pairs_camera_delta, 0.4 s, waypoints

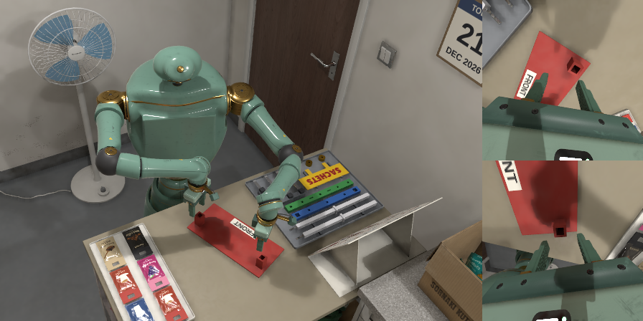R -162 174 1866, -7 70 71, -49 59 -64, 55. L 75 280 1761, -8 70 71, -35 64 -68, 55. Base. Camera 1543, 7 -71 -70

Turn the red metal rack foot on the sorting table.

R: position x=+3 y=+11 z=+11 rotation rx=-0.6 ry=+6.0 rz=+5.7 | L: position x=-8 y=+42 z=-5 rotation rx=-1.8 ry=+12.7 rz=+12.3 | base forward=+0 left=+0 turn_left=+0.0
